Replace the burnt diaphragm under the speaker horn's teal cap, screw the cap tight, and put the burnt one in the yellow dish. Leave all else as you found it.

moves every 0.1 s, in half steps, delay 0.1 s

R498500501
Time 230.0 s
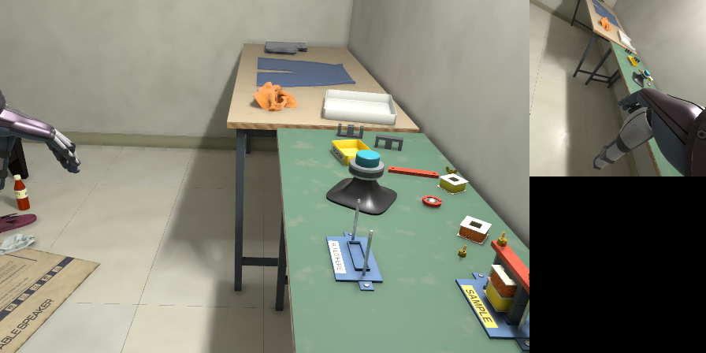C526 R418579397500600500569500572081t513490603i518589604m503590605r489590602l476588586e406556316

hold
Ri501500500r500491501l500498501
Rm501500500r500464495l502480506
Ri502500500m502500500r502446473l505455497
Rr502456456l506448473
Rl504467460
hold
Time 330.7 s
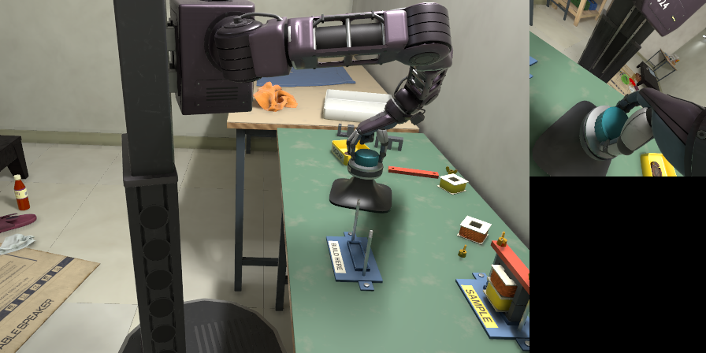C526 R568610496499600500402499521051t513507605i520570606m505570605r491536547l482535543e569530445

R501496502499496498500t500497500i500504500m500503500
R501496502502484499500t500494500i500507500m500507500r500500501l500500501
R501498502502462499500t500494500i500506500m500507500l500498502
R499498503500438500500t500497500m500505500r500499505l500499502
R499500503499412498500m500501500r500499503l500498504
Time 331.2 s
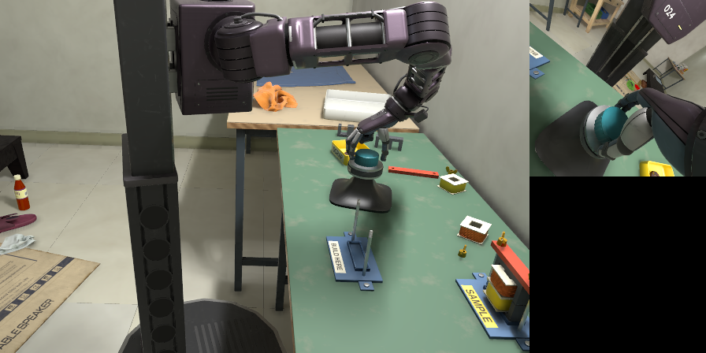C526 R568610496500600501400500505065t513501605i520578606m505578606r492535548l482534544e569530447

R497500502499394498500l500500503e496482583
R498500501500386500500r500500502e486460597
R498498501500386500500l501500501e479450593
R498498501499386498500l501500501
R497498499499384498500r500500502l500500501e481470552
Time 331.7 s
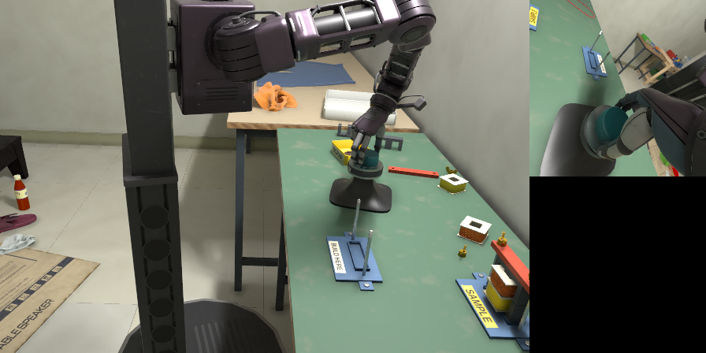C526 R568610497500600501435500424065t513501605i520578606m505578606r492535553l482533548e567525467

R497498499500382500500l500500501
R498498501500384500500l500500501e481466531
R498500504500384500500r500500501
R497500502499384498500
R498498501499384498500
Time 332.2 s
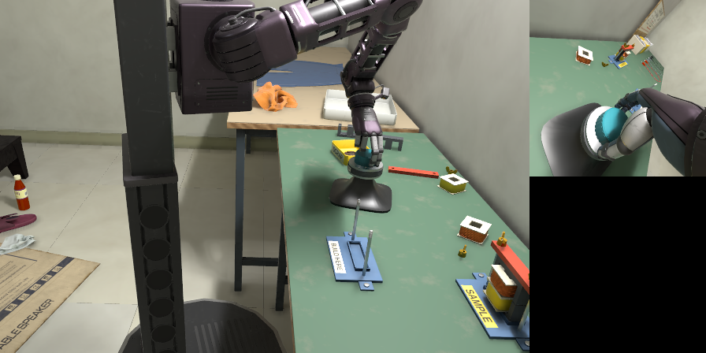C526 R568610497500600500528500404065t513501605i520578606m505578606r492534555l482533549e563517476

R498498501500384500500r500499501
R498498501500384500500e506488458
R498500501500386500500e526516416
R500500500502386499500e527524397
R500500500503386501500e521524380
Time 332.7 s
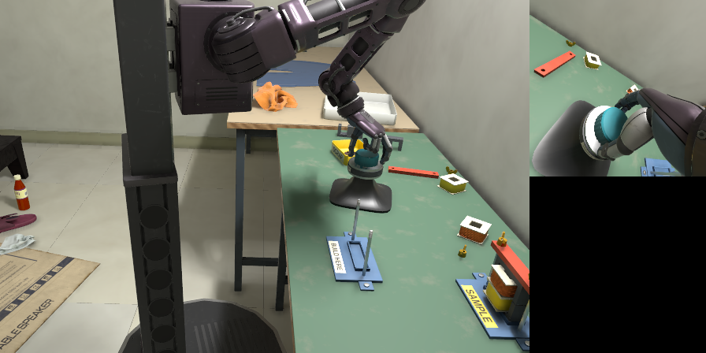C526 R568610496499600499596500472065t513501605i520578606m505578606r492534556l482533549e563513468

R497500502502384499500e513536357
R498500504502384499500e501550336
R501498502502384499500e483552337
R502498499502390499500e473540364
R503498501502410499500e476524413
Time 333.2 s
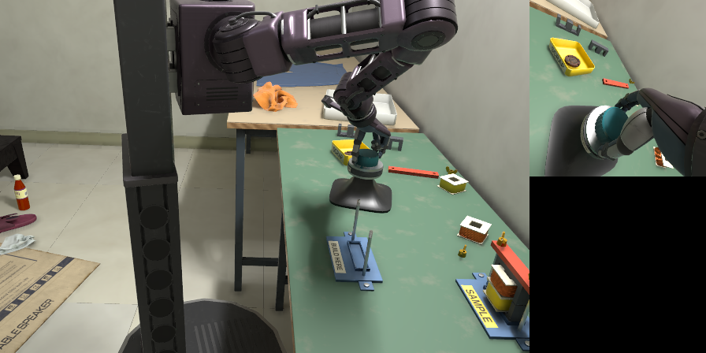C526 R568610496499600499577501564065t513501605i520578606m505578606r492534556l482533549e565522435

R502498503502438499500e484508456
R502498503502468499500
hold
hold
hold
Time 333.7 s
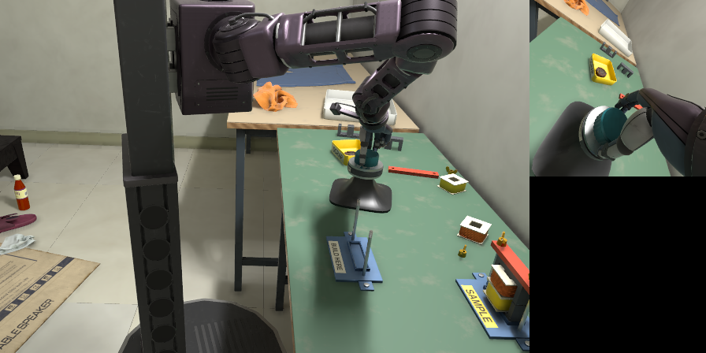C526 R568609497500600500547500588065t513501605i520578606m505578606r492534556l482533549e562524423

R500500500t500501500i500499500m500498500l501499501
R500500500500502500500t500504500i500496500m500496500e498512492
R500500500500504500500m500496500e498516488
R498500501500508500500t500504500i500496500m500495500e498522485
R498502501500522500500t500504500i500496500m500495500e499540482
